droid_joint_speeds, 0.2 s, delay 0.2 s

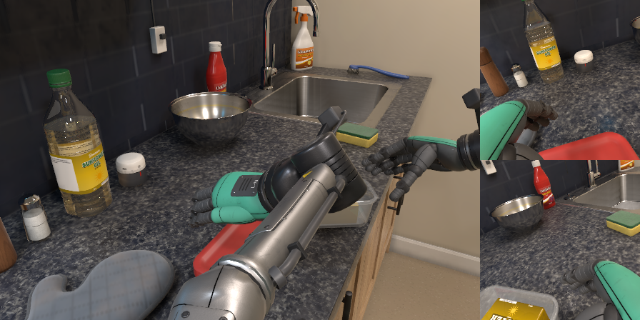R joints 34 133 -75 139 136 26 34, 359 -443 79, 64 43 -63, 56 -83 0, 96, tips 15 -13 123, 21 105 124, 4 106 125, -12 107 122, -28 104 102. L joints 94 1 -95 89 38 -71 112, 511 -205 89, 19 -38 -90, -98 -11 -16, 96, tips 15 18 120, 21 -111 121, 4 -111 123, -13 -112 119, -28 -109 99. Torso joints 276. Camera 278 208 429, 45 -77 -45, -87 -49 -3

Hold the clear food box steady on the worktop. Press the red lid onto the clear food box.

[-0.01, -0.02, -0.01, -0.01, -0.01, 0.01, 0.00, 0.00, 0.000, 0.000, 0.000, 0.000, 0.000, 0.000, 0.000, 0.000, 0.000, 0.000, 0.000, 0.000, 0.000, 0.000, 0.000, 0.03, -0.02, -0.02, -0.02, 0.05, 0.01, -0.03, 0.00, 0.000, 0.000, 0.000, 0.000, 0.000, 0.000, 0.000, 0.000, 0.000, 0.000, 0.000, 0.000, 0.000, 0.000, 0.000, 0.001]
